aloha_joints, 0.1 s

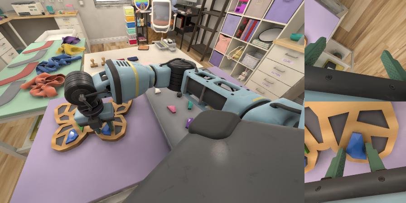R joints 111 25 -80 101 -99 98 104, 495 -78 35, 0 -1 -100, -49 -87 1, 40. L joints 15 126 40 110 128 -93 39, 414 335 286, 0 0 -100, 0 100 0, 110. Torso joints 331. Base. Head -43 46. Camera 198 -55 432, 51 -47 -72, -68 -73 0
[0.259, 2.198, 0.697, 1.919, 2.237, -1.630, 0.684, 1.00, 1.939, 0.428, -1.388, 1.764, -1.730, 1.711, 1.822, 0.37, 0.331, 0.000, 0.000, 0.000, -0.749, 0.800]

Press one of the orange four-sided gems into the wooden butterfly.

[0.259, 2.198, 0.697, 1.919, 2.237, -1.630, 0.684, 1.00, 1.950, 0.427, -1.381, 1.764, -1.718, 1.722, 1.824, 0.37, 0.331, 0.000, 0.000, 0.000, -0.747, 0.800]
